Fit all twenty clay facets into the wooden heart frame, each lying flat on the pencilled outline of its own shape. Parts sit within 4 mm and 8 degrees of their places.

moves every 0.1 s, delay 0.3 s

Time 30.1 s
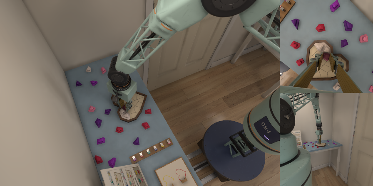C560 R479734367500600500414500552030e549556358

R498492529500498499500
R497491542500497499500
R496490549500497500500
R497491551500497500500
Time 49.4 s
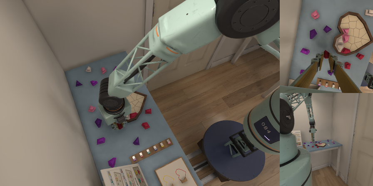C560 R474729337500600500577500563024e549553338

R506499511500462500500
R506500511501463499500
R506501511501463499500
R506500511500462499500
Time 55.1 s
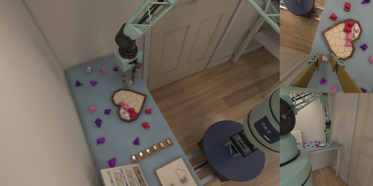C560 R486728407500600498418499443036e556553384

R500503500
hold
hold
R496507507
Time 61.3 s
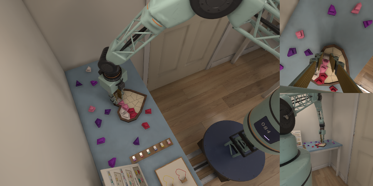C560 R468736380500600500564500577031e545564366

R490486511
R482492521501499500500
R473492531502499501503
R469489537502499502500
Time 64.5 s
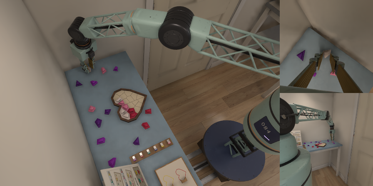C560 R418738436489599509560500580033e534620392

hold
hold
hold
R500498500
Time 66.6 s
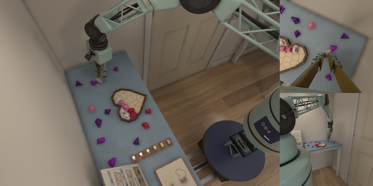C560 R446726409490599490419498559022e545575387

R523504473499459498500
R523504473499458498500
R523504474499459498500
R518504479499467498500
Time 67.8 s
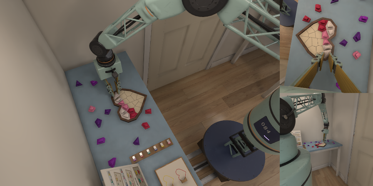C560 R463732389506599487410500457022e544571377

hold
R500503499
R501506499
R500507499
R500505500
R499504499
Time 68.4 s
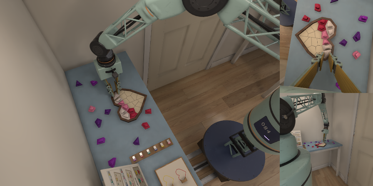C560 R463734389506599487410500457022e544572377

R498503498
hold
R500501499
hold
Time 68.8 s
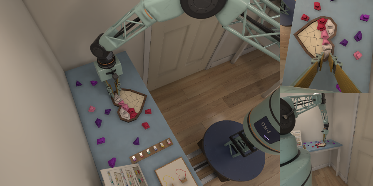C560 R463736389506599487410500457022e543573377

hold
R500501500500500500510
R500501499500500500505
hold
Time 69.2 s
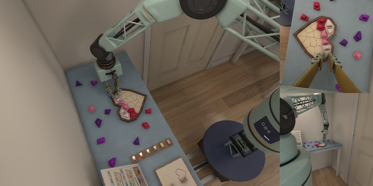C560 R463736389506599487410500457022e543573377

hold
R500498501
R500488501
R499480501
R496482508501500500500
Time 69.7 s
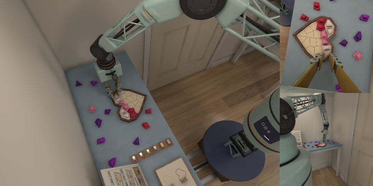C560 R463736388506599487410500457027e543573377

R492490518502500500500
R487494529502501501500
R483492537503502501500
R480493542503502502500
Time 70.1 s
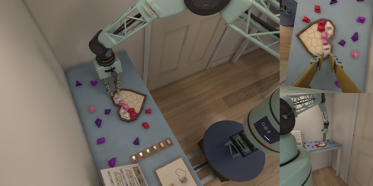C560 R462729391505599488410500457027e545570378

R481496541504502502500
R481500541504502502500
R480502541505501502500
R481506541505501502500
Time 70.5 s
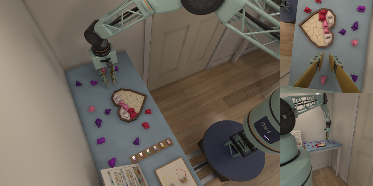C560 R454726407504600492409500460027e544577386

R482506539505502503500
R486506530
R491506519503501502500
R495508509
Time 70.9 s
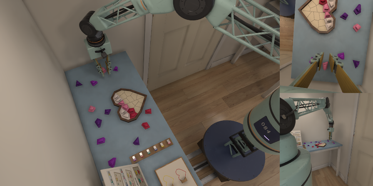C560 R446727425502600497408501461027e542589393

R498511503
R500509500
R500505500
hold
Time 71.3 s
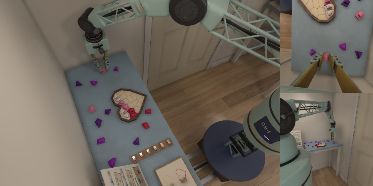C560 R442730432501600499407501463027e541595395

hold
hold
hold
R497507508
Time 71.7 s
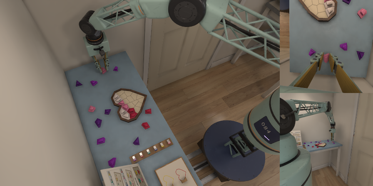C560 R442732433500600500407500463027e541595395

R494513515
R495516512
R499514503
R500508499
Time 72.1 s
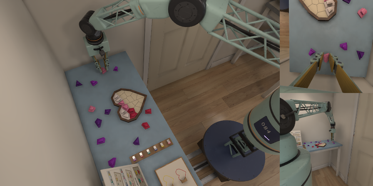C560 R441734436500600500407500463027e540600397

R500505500500499501485
R500501500
hold
hold
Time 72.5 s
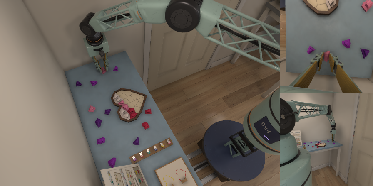C560 R440738437500600500407500462027e539603398

hold
hold
R500498500
R500489500
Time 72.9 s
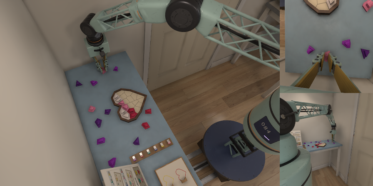C560 R440738437500600499407500462016e540603398

R501478499500502500500
R506476492500508500500
R512481482500516499500
R518490472500525499500
R523495465500532499500
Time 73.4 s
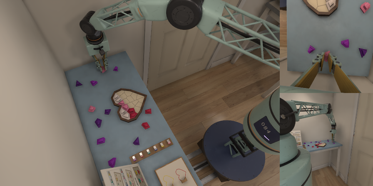C560 R441732436499600500406499465016e541595397

R525497462500535499500
R526495462499536498500
R526496462498536498500
R525499462498535498500
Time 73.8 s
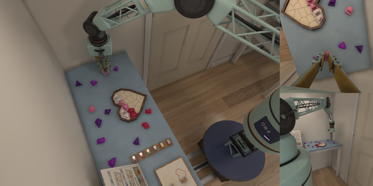C560 R451728421498600501401498513016e545577389

R525501462499535498500
R525503462499536498500
R523503465498532498500
R518504474498524498500
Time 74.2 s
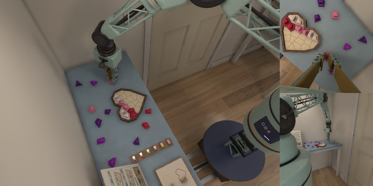C560 R462728404498600501423498563016e548564379

R511506484498515498500
R504510494
R500511500499501499500
R499508501
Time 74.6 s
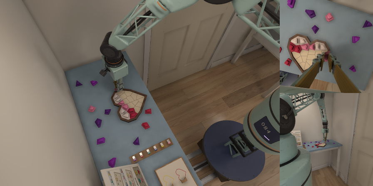C560 R470729393499600501450499587016e550559373

R500503500
hold
hold
hold
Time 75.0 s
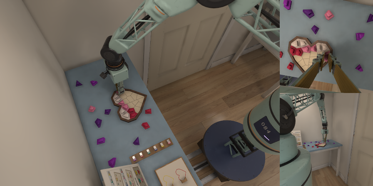C560 R471733392500600500453500588016e548562374

R499503500
R499506499
R500507499
R500505500
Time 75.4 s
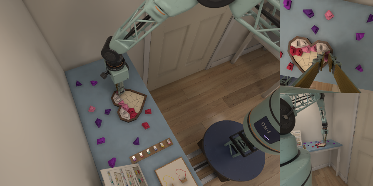C560 R471733392500600500453500588016e548562374

R499504501
R497503502
hold
hold
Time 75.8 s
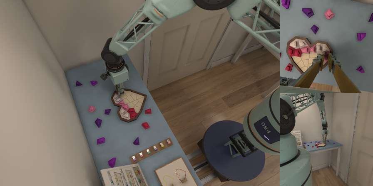C560 R470736392500600500453500588016e547564374

hold
R500501500500500500510
R500501500500500500505
hold
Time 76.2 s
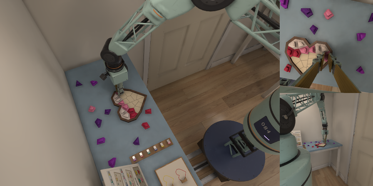C560 R470736393500600500453500588016e547564374

hold
R500494500
R500483500
R495479497500503500500
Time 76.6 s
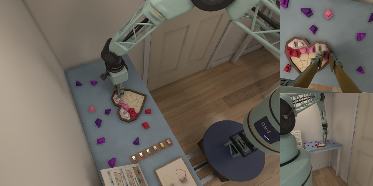C560 R470736393500600500453500588021e547564374

R485485491500509501500
R471492484499516502510
R458491476499522503500
R451491472499526504500
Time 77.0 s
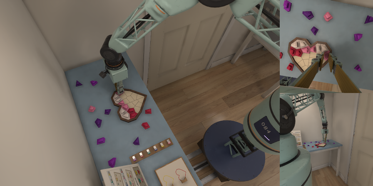C560 R468730392499600500456500590021e549560372

R449494470500528506500
R449500471500528506500
R450503470500527507500
R457507474501523506500
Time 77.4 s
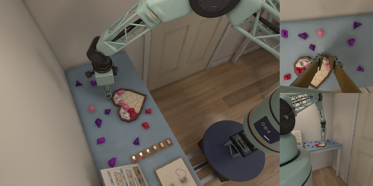C560 R447726379494600500496500600031e543568364

R470506482501516505500
R481507490501509505500
R493509497
R499509499
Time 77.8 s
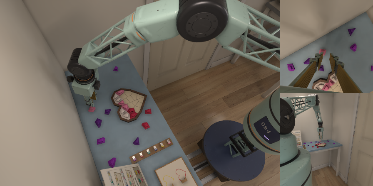C560 R430727369490599504528499596031e536580355

R500507500
R500504500499500501500
hold
hold
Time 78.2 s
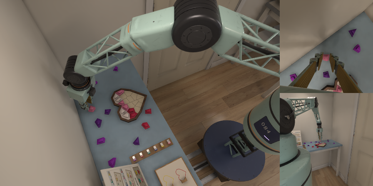C560 R427731367487599505533499594031e536582354

hold
hold
R505506498
R509513496
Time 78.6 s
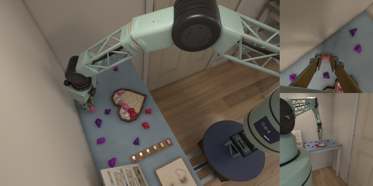C560 R427731367487599504533500594031e536581354

R507515497
R502513499
R500508500
R500504500500500500485
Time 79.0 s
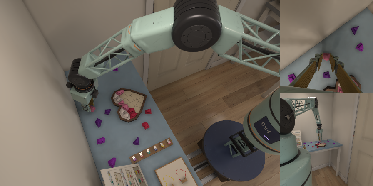C560 R430736366487599504533500594031e536582354

hold
R500500500
hold
hold
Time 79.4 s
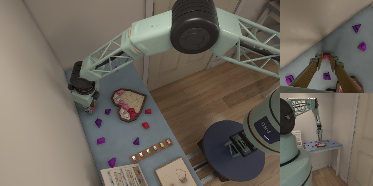C560 R430738366487599504533500594026e535583354

hold
R500499500
R500489500
R502478501
R511475505500504499500
R523481510500509499500
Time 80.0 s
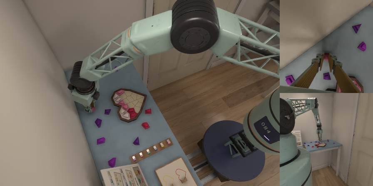C560 R430736366486599504533500594021e536582354

R538489517500514499500
R549494522500518499500
R554497524500520499500
R555498524500521497500
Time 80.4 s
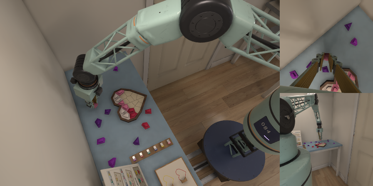C560 R439728371486599506545501589021e541569356

R553500524500520497500
R550504523500519496500
R539505518500515497500
R525506511500510497500
